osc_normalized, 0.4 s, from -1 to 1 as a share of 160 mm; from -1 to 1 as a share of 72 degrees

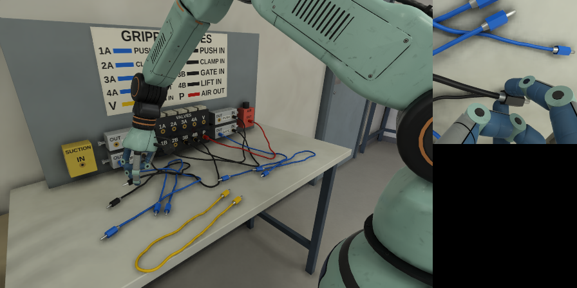R 533 216 85, 0 28 -96, 1 96 28, 20, tips 0 28 100, 15 0 144, -11 1 141. Base. Camera -42 385 413, 72 -58 -37, -63 -78 -1

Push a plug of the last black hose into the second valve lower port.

[-0.200, -0.405, 0.376, 0.084, -0.020, -0.378, 0.93, 0.000, 0.000, 0.000, 0.000, 0.000, 0.000, 0.000, 0.000, 0.000, 0.000, 0.000, 0.000]
